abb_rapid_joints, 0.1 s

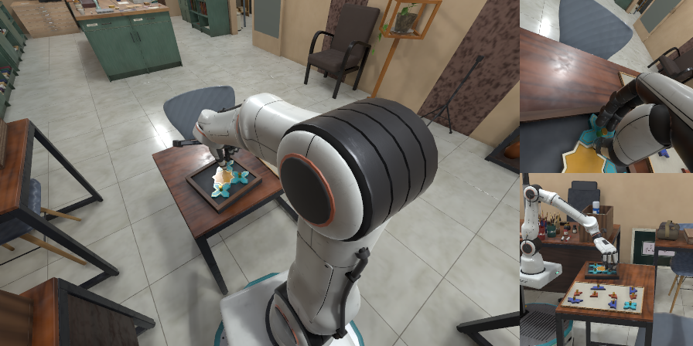R joints -10 1 120 -49 35 50, 611 39 55, 3 -4 -100, 94 -33 4, 19, tips 21 48 177, 34 86 178, 9 90 178, -14 58 91, -30 56 82. Torso joints 295. Base. Camera 15 127 612, 64 -26 -73, -37 -93 0
MoveAbsJ [-9.9,0.9,120.0,-49.3,35.2,49.6], vmax, fine, tool0;
g_MoveTo 18.7;
Set_thumb [20.9,47.8,176.7];
Set_index [33.9,86.0,177.7];
Set_middle [9.0,89.5,178.2];
Set_ring [-14.1,57.7,90.9];
Set_little [-30.4,56.3,82.0];
Set_torso [295.2];
Set_base [0.0,0.0,0.0];

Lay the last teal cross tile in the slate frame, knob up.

g_MoveTo 20.4;
Set_thumb [21.0,45.9,176.7];
Set_index [34.0,87.2,177.8];
Set_middle [9.0,88.2,178.2];
Set_ring [-14.1,56.7,92.9];
Set_little [-30.2,56.3,83.8];
